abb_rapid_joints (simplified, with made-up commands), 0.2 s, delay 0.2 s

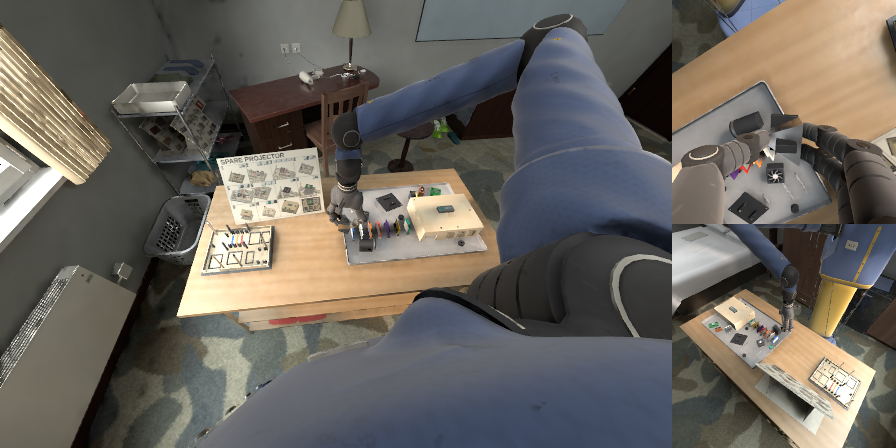R joints 100 53 -119 127 -70 -8 123, 574 -294 974, 0 -1 -100, 78 62 0, 35, tips 0 -29 176, 15 28 178, -15 28 178. Torso joints 837. Base. Head -26 53. Camera 124 -40 1644, 54 -26 -80, -43 -90 0
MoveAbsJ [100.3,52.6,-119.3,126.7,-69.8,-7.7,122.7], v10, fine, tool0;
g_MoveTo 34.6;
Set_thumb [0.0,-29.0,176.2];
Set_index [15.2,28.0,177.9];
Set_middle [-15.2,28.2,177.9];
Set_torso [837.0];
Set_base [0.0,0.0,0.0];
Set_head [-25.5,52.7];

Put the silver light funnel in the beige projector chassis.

MoveAbsJ [99.8,39.7,-116.5,119.7,-68.8,-3.9,119.5], v400, fine, tool0;
g_MoveTo 20.0;
Set_thumb [0.0,-14.8,171.1];
Set_index [15.2,17.0,174.5];
Set_middle [-15.2,17.1,174.5];
Set_torso [832.9];
Set_base [0.1,0.0,0.0];
